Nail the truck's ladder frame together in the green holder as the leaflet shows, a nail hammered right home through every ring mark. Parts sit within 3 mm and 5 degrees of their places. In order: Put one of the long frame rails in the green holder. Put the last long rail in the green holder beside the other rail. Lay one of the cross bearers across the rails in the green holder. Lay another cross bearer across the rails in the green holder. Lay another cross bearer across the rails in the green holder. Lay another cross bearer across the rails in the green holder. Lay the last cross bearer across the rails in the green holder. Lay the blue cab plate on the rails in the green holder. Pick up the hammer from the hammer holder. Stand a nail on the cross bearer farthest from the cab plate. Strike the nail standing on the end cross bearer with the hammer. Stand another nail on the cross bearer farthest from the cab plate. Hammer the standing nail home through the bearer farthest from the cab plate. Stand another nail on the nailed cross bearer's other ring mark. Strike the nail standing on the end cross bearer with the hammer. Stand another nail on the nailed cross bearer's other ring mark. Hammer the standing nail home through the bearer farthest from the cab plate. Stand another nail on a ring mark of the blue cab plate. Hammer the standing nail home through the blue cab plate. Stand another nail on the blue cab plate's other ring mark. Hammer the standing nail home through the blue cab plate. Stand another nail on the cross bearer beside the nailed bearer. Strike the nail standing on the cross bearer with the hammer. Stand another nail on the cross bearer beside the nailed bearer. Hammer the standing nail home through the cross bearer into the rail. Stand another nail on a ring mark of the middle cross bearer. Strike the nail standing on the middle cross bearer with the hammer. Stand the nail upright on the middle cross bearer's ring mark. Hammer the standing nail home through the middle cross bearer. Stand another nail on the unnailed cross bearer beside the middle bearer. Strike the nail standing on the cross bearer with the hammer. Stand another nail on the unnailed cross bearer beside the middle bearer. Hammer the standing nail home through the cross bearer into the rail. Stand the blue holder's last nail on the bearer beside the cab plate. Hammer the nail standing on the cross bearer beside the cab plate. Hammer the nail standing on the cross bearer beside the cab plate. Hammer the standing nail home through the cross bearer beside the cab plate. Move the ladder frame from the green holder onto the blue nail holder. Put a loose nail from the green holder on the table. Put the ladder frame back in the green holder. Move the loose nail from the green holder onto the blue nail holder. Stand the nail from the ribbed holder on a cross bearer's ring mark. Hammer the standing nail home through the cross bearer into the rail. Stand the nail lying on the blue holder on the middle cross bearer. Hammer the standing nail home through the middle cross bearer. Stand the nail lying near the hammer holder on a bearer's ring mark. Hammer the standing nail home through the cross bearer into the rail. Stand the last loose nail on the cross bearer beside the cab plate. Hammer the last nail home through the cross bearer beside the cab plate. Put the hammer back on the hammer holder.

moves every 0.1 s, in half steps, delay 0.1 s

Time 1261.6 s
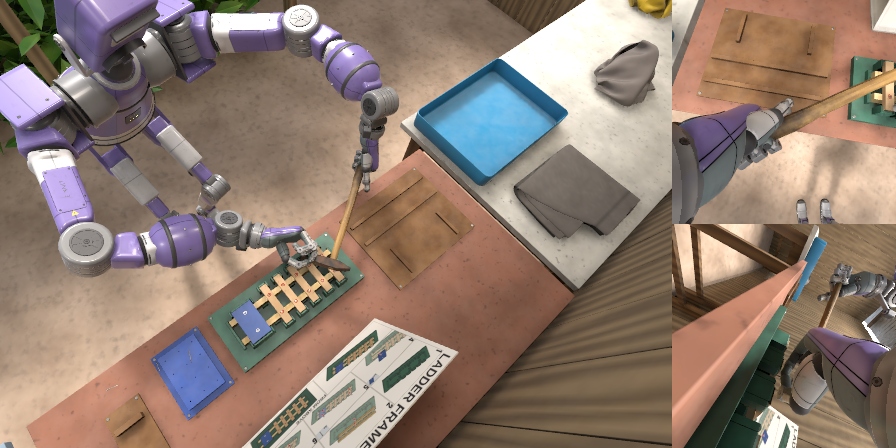C565 R502728328567515427574496567000t516540606i519551608m507544568r490542560e387693320 L522724394431571488429435527000t564403579i522462563m506459552r488459547e490672464

Ri501497498
R500498500
hold
Rt501502499
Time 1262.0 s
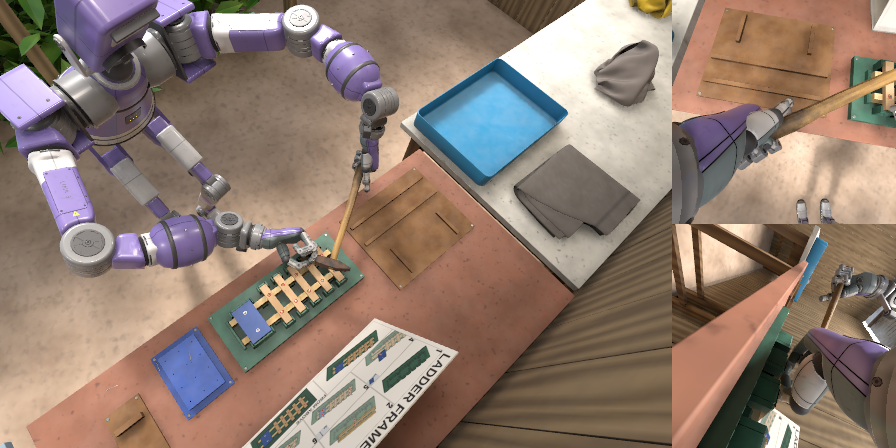C565 R502729328567515427574496567000t517540606i520551608m507544568r490542560e387693320 L522724394431571488429435527000t564403579i522462563m506459552r488459547e490672464

hold
hold
L488510503
L475522507
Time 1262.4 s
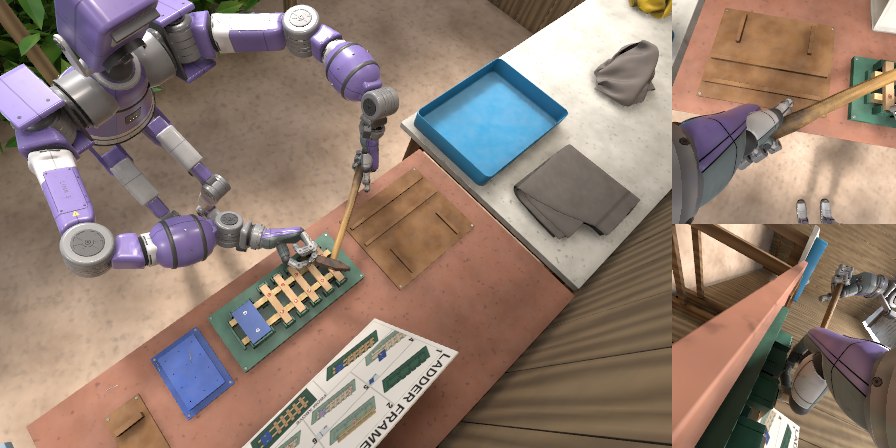C565 R502729328567515427574496567000t517540606i520551608m507544568r490542560e387693320 L522724393431571488429435527000t564403579i522462563m506459552r488459547e490672465

L473522509
L477516508
L488514503
L498512502498500500500
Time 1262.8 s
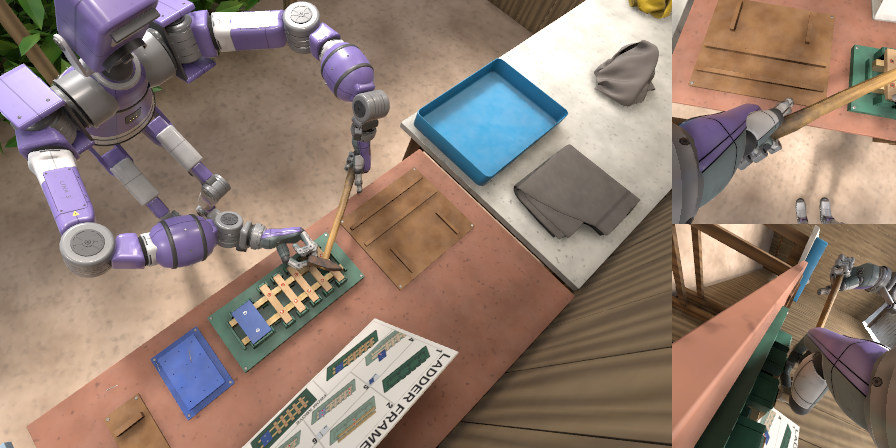C565 R502729328567515427574496567000t517540606i520551608m507544568r490542560e387693320 L517728395431571488429435527000t564403579i522461563m506459552r488459547e490673470

L500506500500500498500
L500502500500500496500
L500500500500500496500
hold
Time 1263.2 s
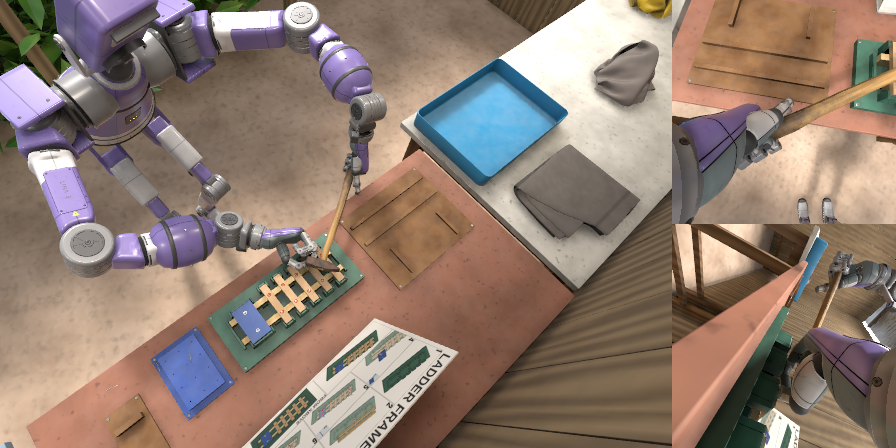C565 R502729328567515427574496567000t517540606i520551608m507544568r490542560e387693320 L517730395432573489427436526000t565403578i522462563m505459552r488459547e490673470

hold
Ri500498499
Rt500501500i500499500
Rt500499500i500501500
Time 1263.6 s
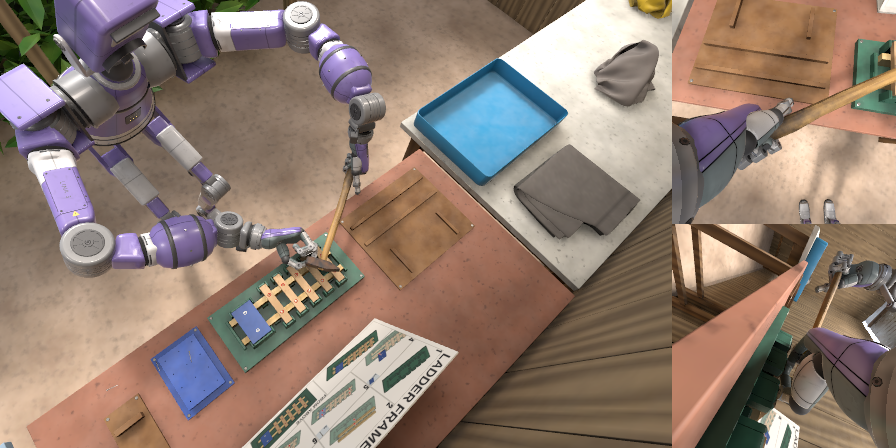C565 R502729328567515427574496567000t517540606i520551608m507544568r490542560e387693320 L517730395432573489427436526000t565403578i522462563m505459552r488459547e490673470

Rt500498500i500502500
Rt500497500i500503500
Rt500496500i499506500m500500501r500500501
Rt500491501i498510500m500500503r500499503
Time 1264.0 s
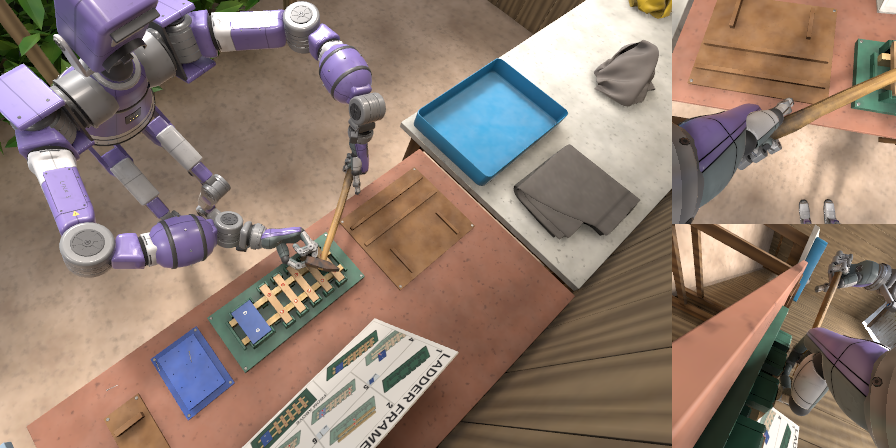C565 R502729328567515427574496567000t517538607i520553608m507544568r490542560e387693320 L517730395432573489427436526000t565403578i522462563m505459552r488459547e490673470

Rt500494501m500500505r500499504
Rt500496500r500499504
hold
R498498502m500500502
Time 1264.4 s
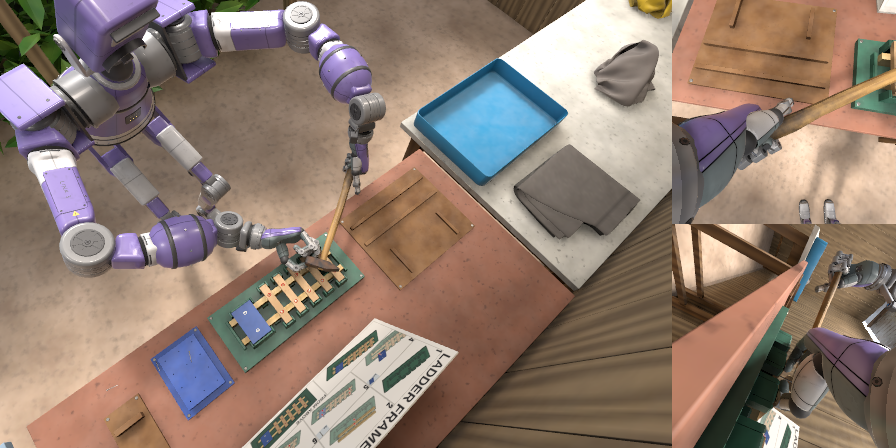C565 R502729328567515427574496567007t517531607i518563608m507544573r490540565e387693320 L517730395432573489427436526000t565403578i522462563m505459552r488459547e490673470

R486496515r500500501
R477490526498500502500e493482493
R479466524495500510500e501450494
R489442509492500517500e501422494
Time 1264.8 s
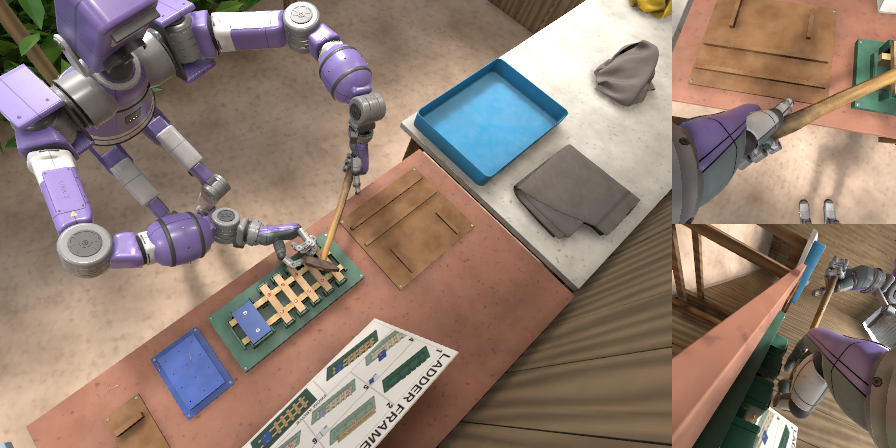C565 R498727332567515427574498567007t517531607i518563608m507544574r490540566e387688319 L517730395432573489427436526000t565403578i522462563m505459552r488459547e490673470

R494438481490500519500e494414495
R497446453492500519500
R500468428495500511500
R501490420
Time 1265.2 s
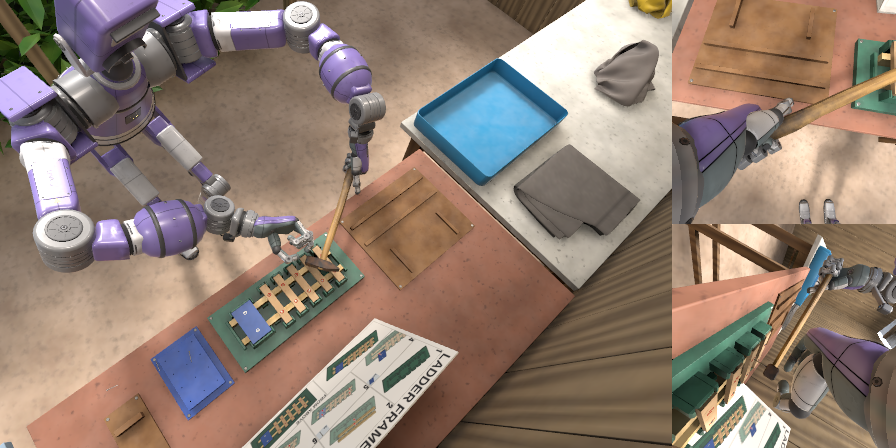C565 R497715325565518426573512567007t517531607i518563608m507544574r490540566e384674317 L517730395432573490427436526000t565403578i522462563m505459552r488459547e490673470

R501506432
R501510456
R500508482
hold
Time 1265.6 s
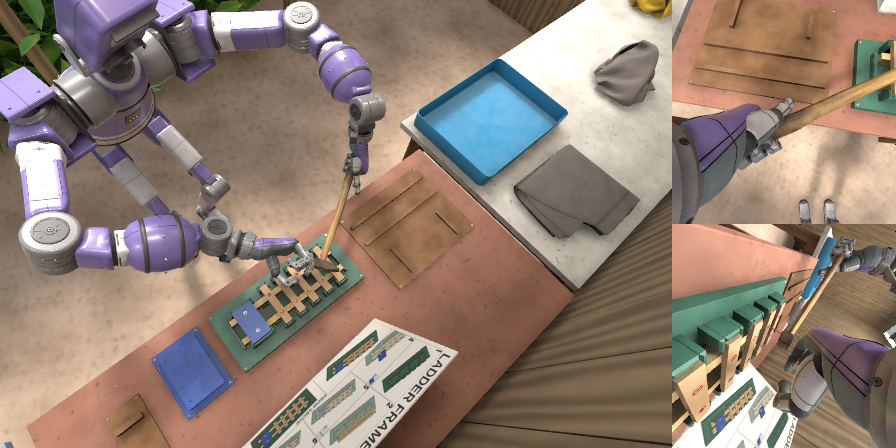C565 R498716313564519426573512567007t517531607i518563608m507544574r490540566e381676316 L517730395432573489427436526000t565403578i522462563m505459552r488459547e490673470

hold
hold
R500500500
L502500500
hold
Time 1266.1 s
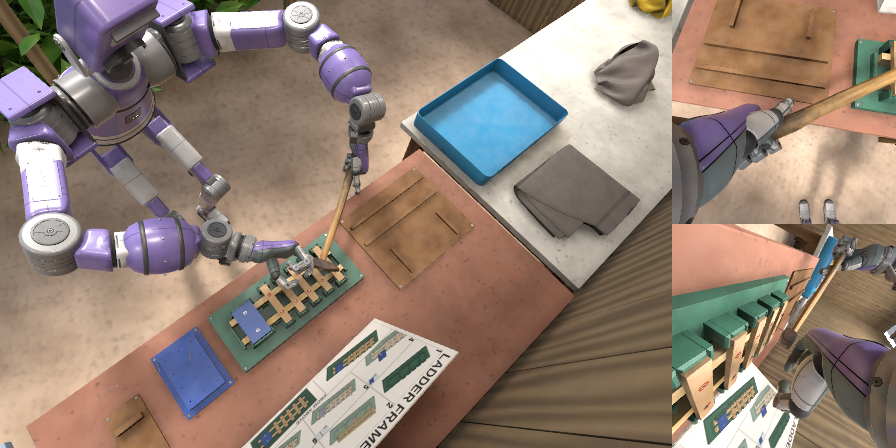C565 R498716313564519426573512567007t517531607i518563608m507544574r490540566e381676316 L517730395433573489427436526000t565403578i522462563m505459552r488459547e490673470

hold
hold
R500504500502502500500
R502508502
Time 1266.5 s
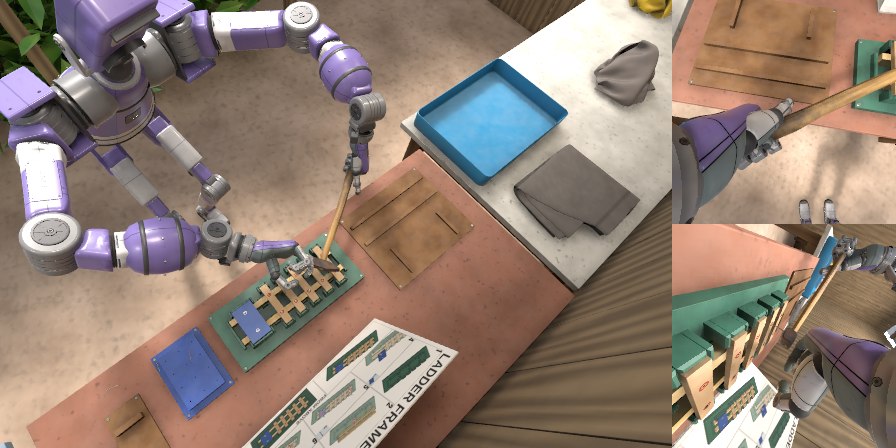C565 R498716313564519426574512566007t517531607i518563608m507544574r490540566e381676316 L517730395432573490427436526000t565403578i522462563m505459552r488459547e490673470

R502508502
R500508500
R500508498
R500510498
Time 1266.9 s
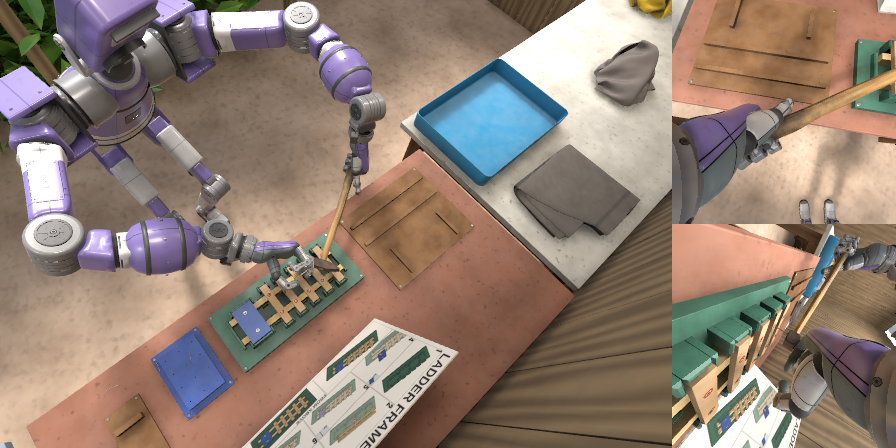C565 R498718313564519425574512566007t517531607i518563608m507544574r490540566e382677316 L517730395432573489427436526000t565403578i522462563m505459552r488459547e490673470

R498512500
R498516498i500499499
R498520498
R498522498
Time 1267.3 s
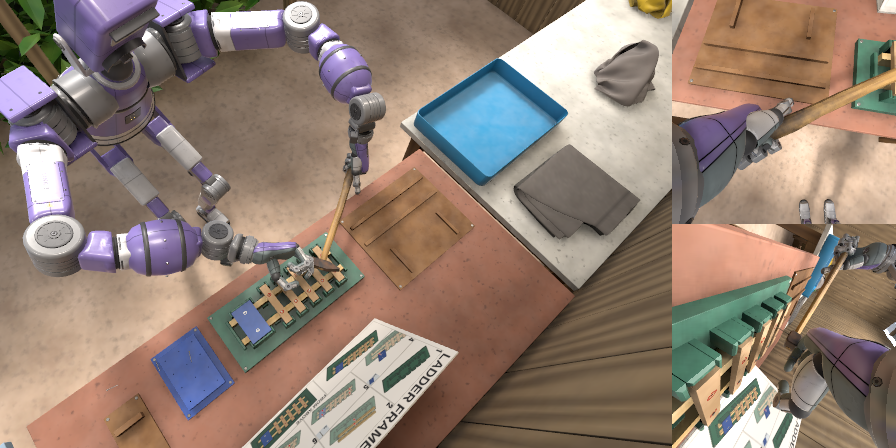C565 R498719313564519426574510566007t517531607i518563608m507544574r490540566e382679316 L517730395433573490427436526000t565403578i522462563m505459552r488459547e490673470

R498526498
R498528498
R498528498
hold
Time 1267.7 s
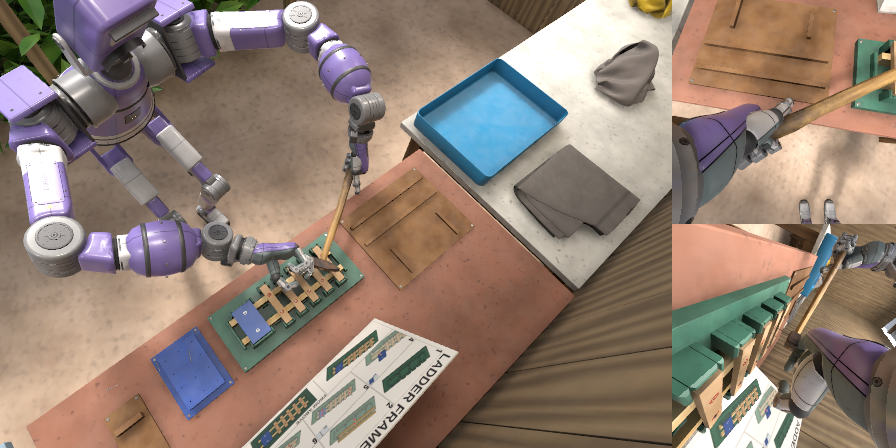C565 R498719313564520426574508566007t517531607i518563608m507544574r490540566e381680316 L517730395433573490427436525000t565403578i522462563m505459552r488459547e490673470

hold
Ri500498500
R498528498
R498530498
R498532496
R498534496
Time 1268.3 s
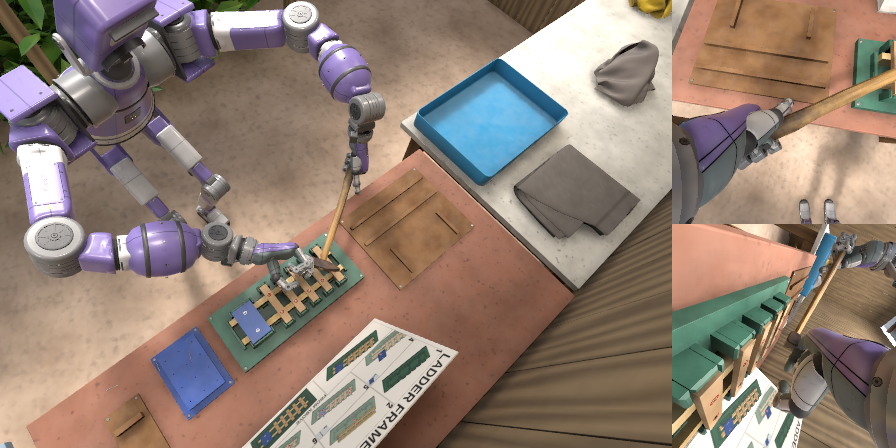C565 R498719313564520426574508567007t517531607i518563608m507544574r490540566e381680316 L517730395433573490427436525000t565403578i522462562m505459552r488459547e490673470

R498538496
hold
R496538496
R496538496
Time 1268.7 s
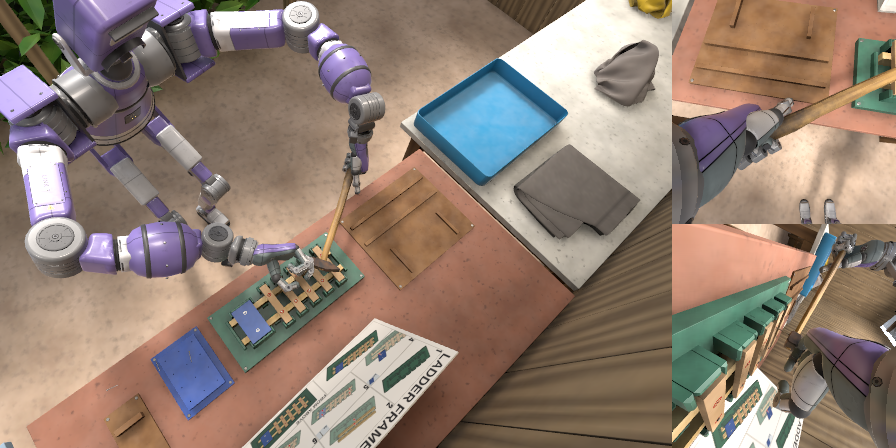C565 R498720313564521426574507567007t517531607i518563608m507544574r490540566e381681316 L517730395433573490427436525000t565403578i522462563m506459552r488459547e490673469

R496540496
R498542496i501498499
hold
R496542496
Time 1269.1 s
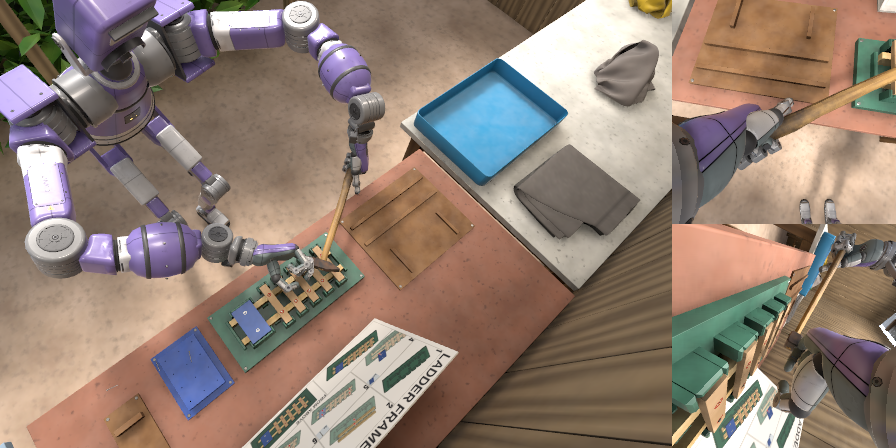C565 R498720313564521426574506567007t517531607i518563607m507544574r490540566e381682316 L517730395433573490427436525000t565403578i522462563m506459552r488459547e490673469

R496544496
hold
hold
Ri501497500
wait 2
R498544496
R499546494
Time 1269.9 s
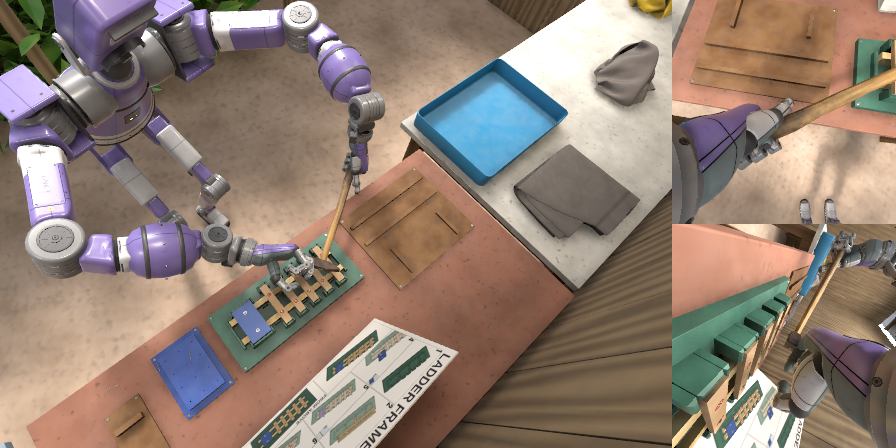C565 R498720313564521426574506567007t517531607i518563608m507544574r490540566e381682316 L517730395433573490427436525000t565403578i522462563m506459552r488459547e490673469

R497548494
R497550494
R497552494
R497554494
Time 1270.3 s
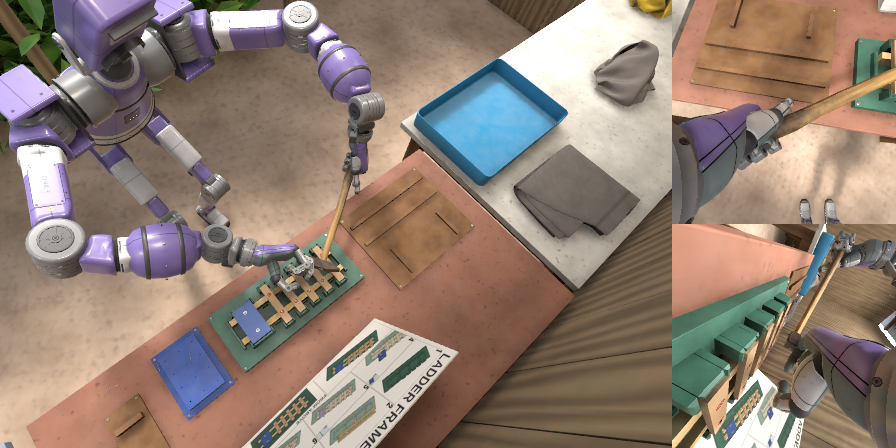C565 R498720313565521427574505567007t517531607i518563608m507544574r490540566e381683316 L517730395433573490427436525000t565403578i522462562m506459552r488459547e490673469

hold
R497556494
hold
hold
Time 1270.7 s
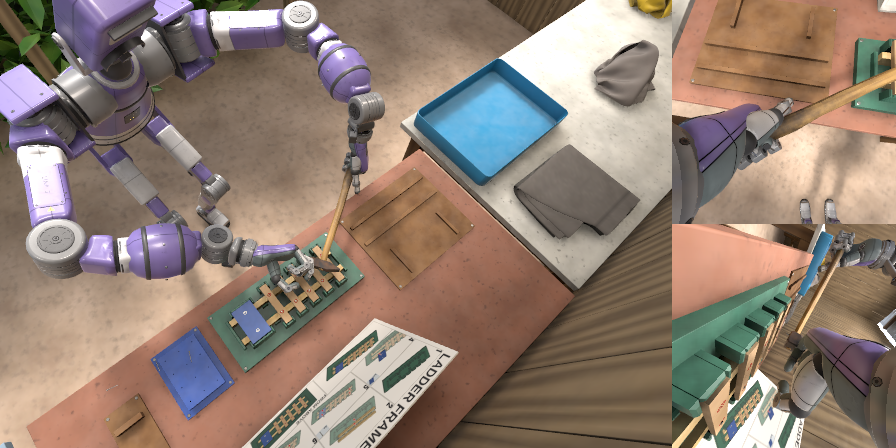C565 R498720312565521427574504567007t517531607i518563608m507544574r490540566e381683316 L517730395433573490427436525000t564403578i522462563m506459552r488459547e490673469

hold
R511446505e517422510
R526338517e525332529 Le501502506
R530304519i500499500
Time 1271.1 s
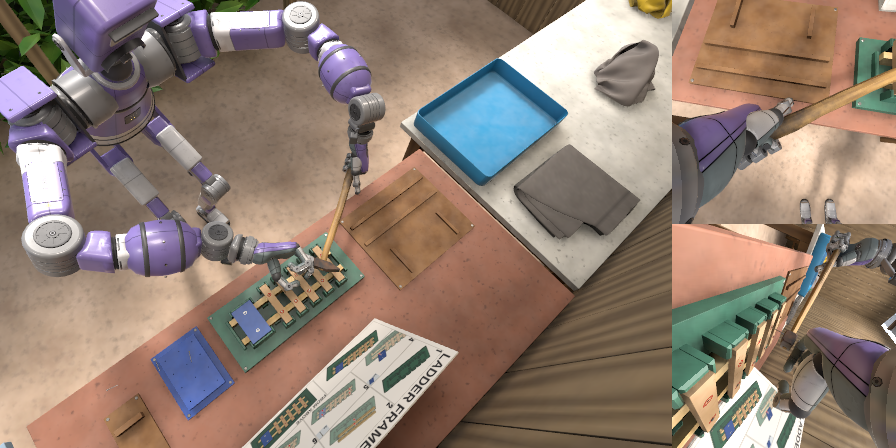C565 R501705314564521426574508567006t517531607i519560607m507544574r490540566e383667318 L517730395432573490427436525000t565403578i522462562m505459552r488459547e490673470

R508400515i499502500
R496484496498504502500t500505500i500495501
R492520481504510500500i500495501
R485532472510518501500i501495500
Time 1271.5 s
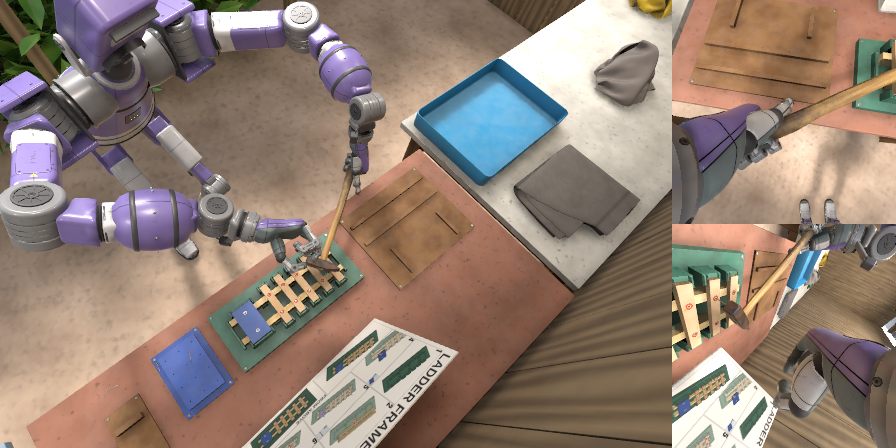C565 R501694314561521424576510564001t517534607i518557609m507544574r490540566e384657321 L517730395433573490427436525000t565403578i522462562m505459552r488459547e490673470

R478542465514526502500t501503499i501494499
R474548459516530500500
R473552457518530500500t500502500i500496500
R474548459518528500500t500502500i500498500e502518496
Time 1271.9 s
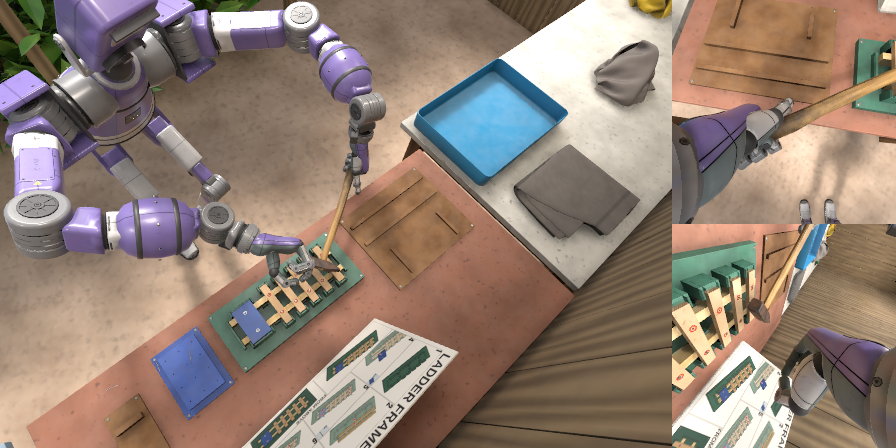C565 R495704305545531416588504548000t518537606i519552608m507544574r490540566e383663319 L517730395433573490427436525000t565403578i522462562m505459552r488459547e490673470

R476546461516528500500t500502500
R479538468514524502500t500504500
R485528474510516501500t500505500
R492518485506510501500t500500499
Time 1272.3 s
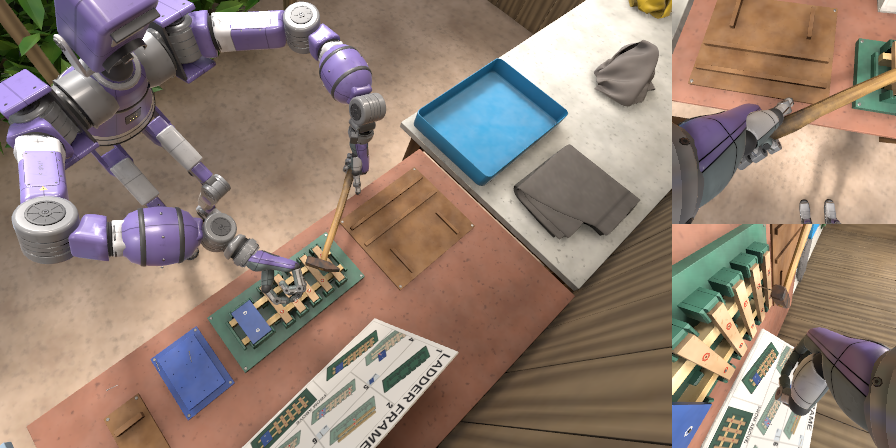C565 R490713297530540413594500533000t518540607i519552608m507544574r490540566e384666318 L517730395433573490427436525000t565403578i522462562m505459552r488459547e490673470

R496508496t500502498i501496498m500500498r500500498
Ri501496498m500500497r500500497
Rm500500497r500500497
Rm500500497r500500497
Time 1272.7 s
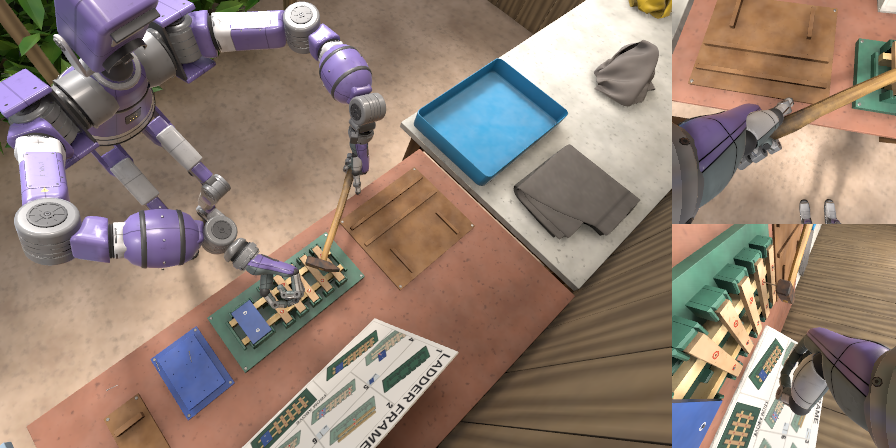C565 R490714297528541413595500531000t517540606i520551608m507544572r490540563e384667318 L517730395433573490427436525000t565403578i522462562m505459552r488459547e490673470

Rm500500497r500501498 L500490500
Rr500501498 L500470500
L500452500
L500442498
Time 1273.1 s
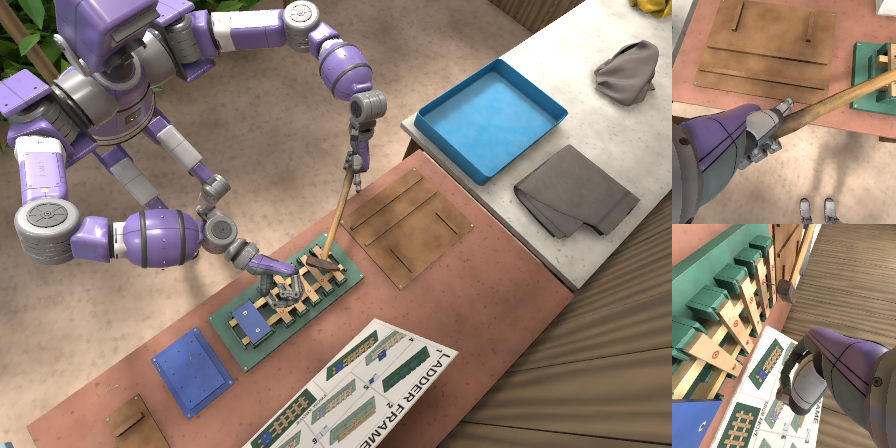C565 R490714297528541413595500531000t517540606i520551608m507544569r490541561e384667318 L517724395433573490427436525000t564403578i522461563m506459552r488460547e490671470

Rt500502499i500498499 L500448498494498495500e498472504
L504454498489496487500e496476522
L502460502485494474500
L496462504484490460500
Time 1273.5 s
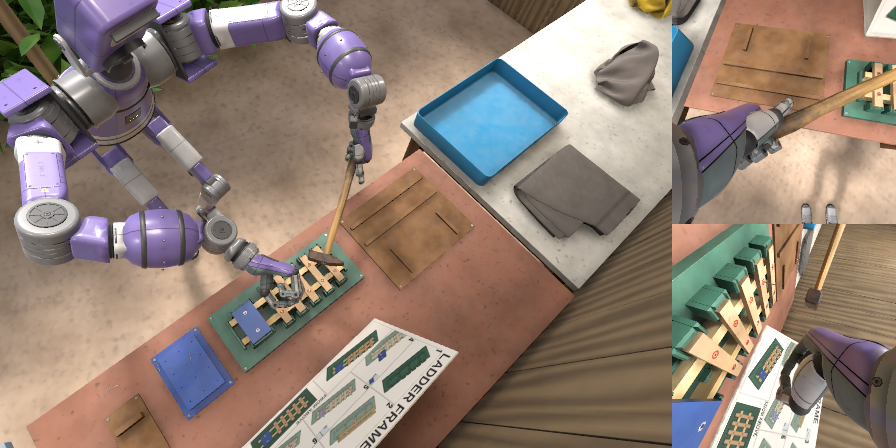C565 R490714297528541413595500531000t517540606i519551608m507544569r490541561e384667318 L518715395441580486420445525000t564403578i522461563m506459552r488460547e489666474

L490458503483490454500
Ri501499499 L484460502481490452500
Rt501501499 L484462502481490452500
L485464504483488452500e487506541
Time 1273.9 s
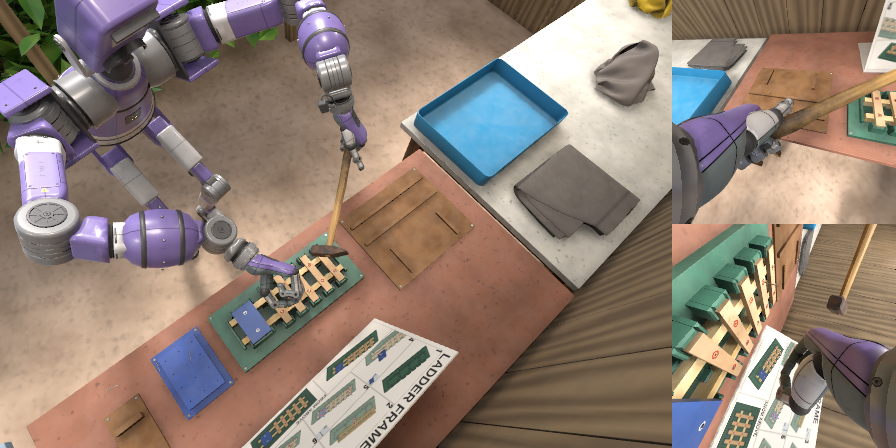C565 R490714297528541413595500531000t517540606i520551608m507544569r490541561e384667318 L516707395475593474404481522000t564403579i522462563m505459552r488459547e485664487

Rt500501499 L486464502483488452500e491512531
Ri500498499 L486464502483490452500e496522522
L486464502481490450500
R500500500 L485466504481488450500
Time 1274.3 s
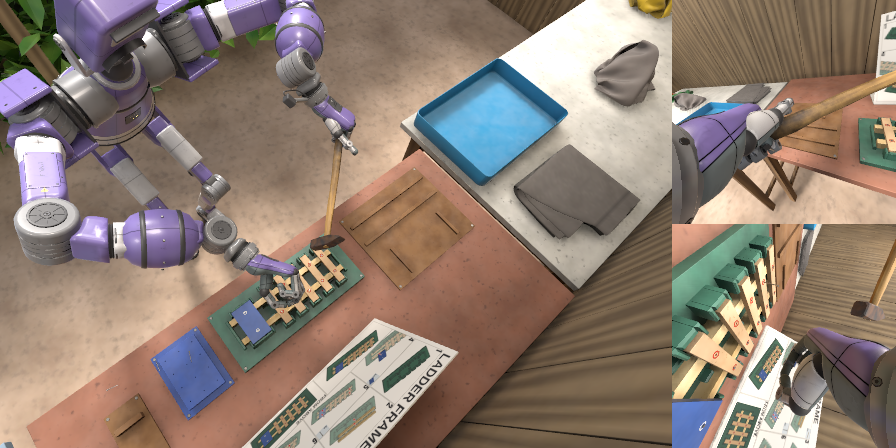C565 R490714297528541413595500531000t517539606i520551608m507544569r490541561e384666319 L515699395513593464403519514000t565404579i522462563m505459552r488459547e484667492

L486468502483488450500
L486466500483488450500
L488470501483490452500e504502482
L488472501485490456500
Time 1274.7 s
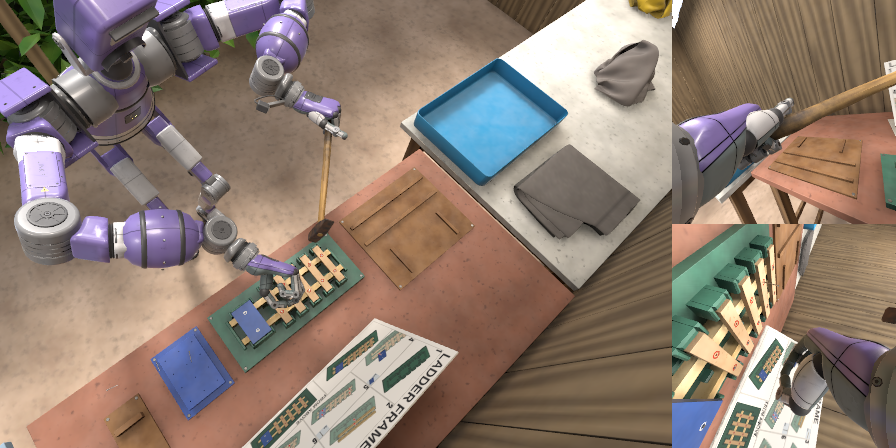C565 R490714297528541413595500531000t517539606i520551608m507544569r490541561e384667319 L513692396548577459416554503000t565404579i522462562m505459552r488459547e484668490

L490472501486492462500
L492480501487494470500
L495416487466494484500
L498290462420494499500e500446468
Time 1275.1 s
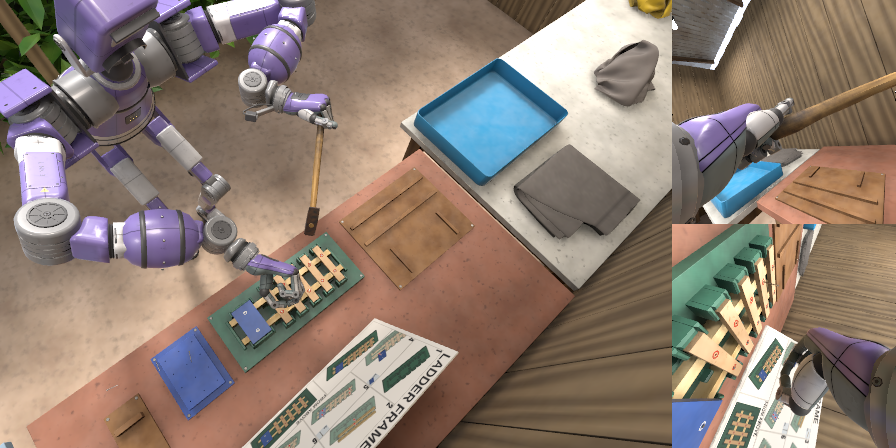C565 R490714297528541413595500531000t517539606i520551608m507544569r490541561e384667318 L512682394566559453430571491000t565404579i522463562m505459552r488459547e486668486

Rt500502499 L497344474439498503500
L498578516524500499500e501520512
L507778547595500494500e508574515
L508834555615500493500e516586484
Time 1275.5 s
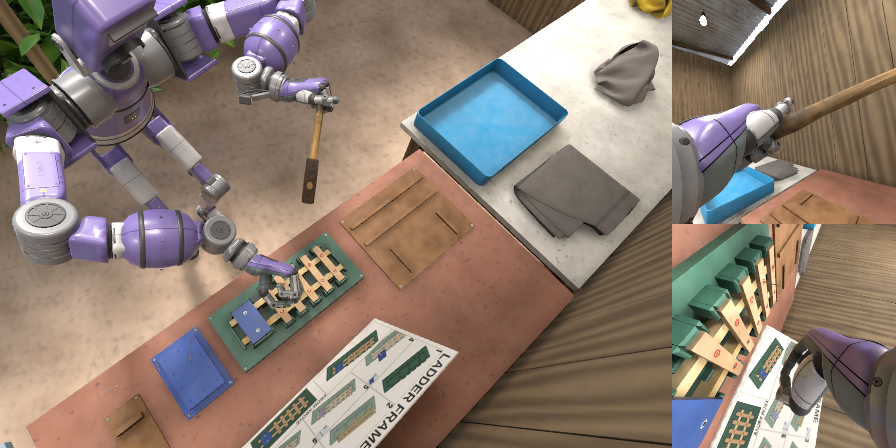C565 R490714297528541413595500531000t517539606i520551608m507544569r490541561e384667318 L512689396567561458431572495000t565404579i522463562m505459552r488459547e486669486

L498688534
Re500500498 L495420489472500503500e494480513
L493352469425502508500
L494528483449502506500t498499500e505532492
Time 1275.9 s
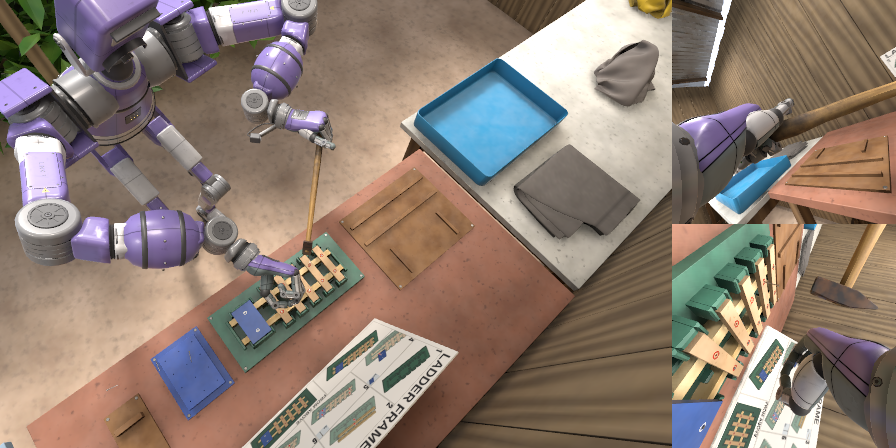C565 R490713297528541413595500531000t517539606i520551608m507544569r490541561e384666318 L512695396568562460432573498000t563402577i522462561m505459552r488459548e487671485

L500654496t501502503
L502602498
hold
hold
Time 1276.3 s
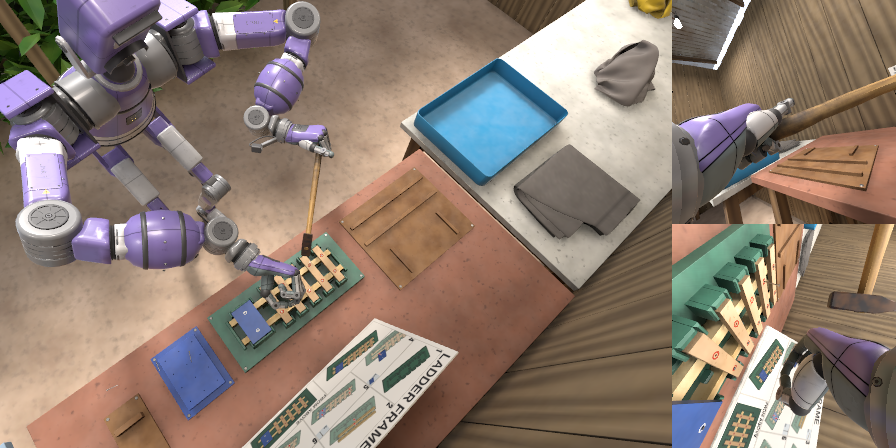C565 R490714297528541413595500531000t517539606i520551608m507544569r490541561e384667318 L512715395567561458431572496000t566404579i522463562m505459552r488459548e489681481

L500500502496500502500
hold
Ri500498499
L497424488470500503500e497478506
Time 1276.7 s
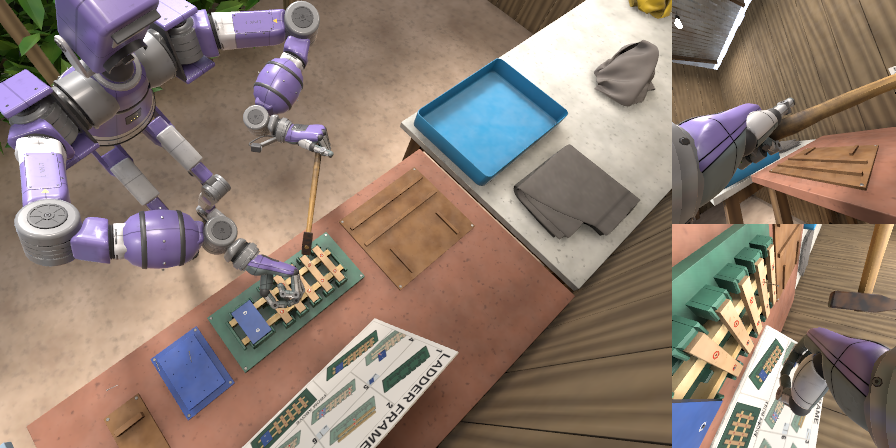C565 R490714297528541413595500531000t517539606i520551608m507544569r490541561e384667318 L512715396567561458431572496000t566404579i522463562m505459552r488459548e489681481

L498294464423500508500e496444504
L497342475441500506500t499500500e496462504
L498578518524500499500e500526502
L507778547595500494500e506572479
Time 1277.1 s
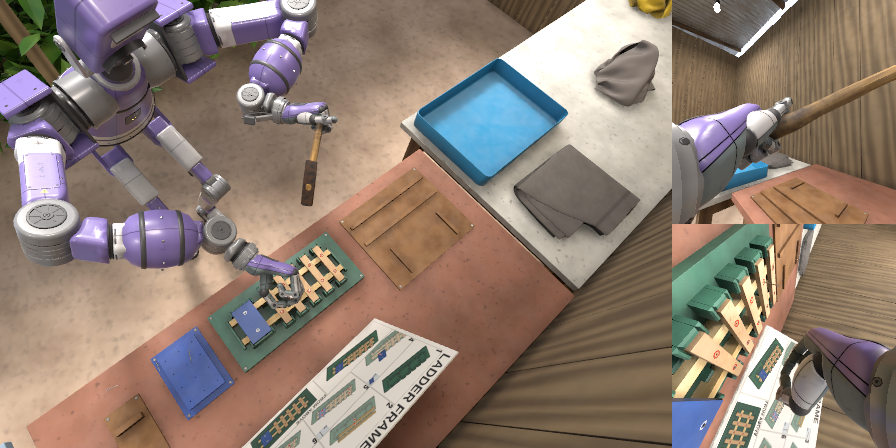C565 R489714297528541413595500531000t517539606i520551608m507544569r490541561e384667318 L512698392566553446430569481000t563402578i522462561m505459552r488459548e488676482

L506838555617500493500e511592437
L498686534565500495500
L492430495475500505500e495480526
L498252462422500510500e491424549
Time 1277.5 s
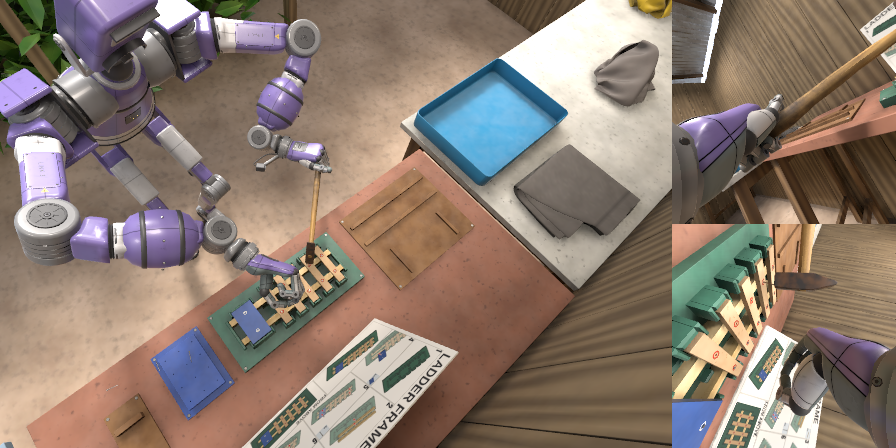C565 R490714297528541413595500531000t517539606i520551608m507544569r490541561e384667318 L512731399567566465431572504000t561399575i522462562m505459552r488460548e489685479

L496174443397500507500e493408525
L493312469439500503500t498500501e497452510
L498572516528500499500t500501501e500518500
L507776547597500495500t502503503e506570481
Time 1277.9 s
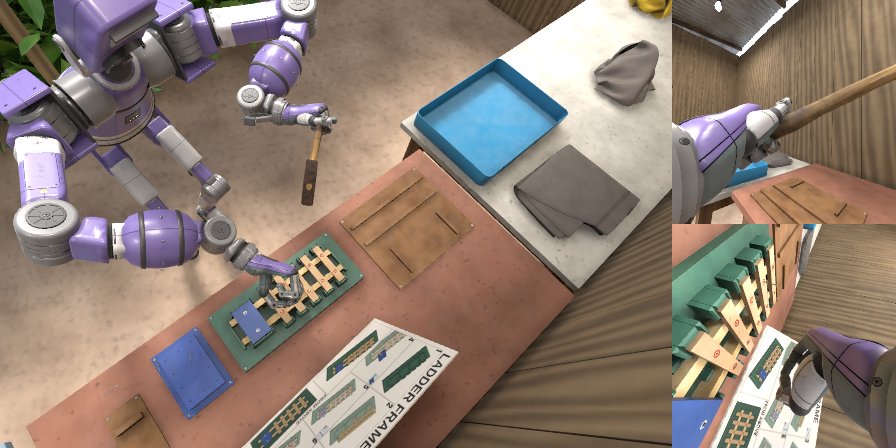C565 R489714297528541413595500531000t517539606i520551608m507544569r490541561e384667318 L512699392566553446429568480000t562402578i522462561m505459552r488459548e488676482

L506836557618502491500e511592441
L498684534565502493500e507552458
L494432495477500504500e495482524
L498254464424498510500e491428549
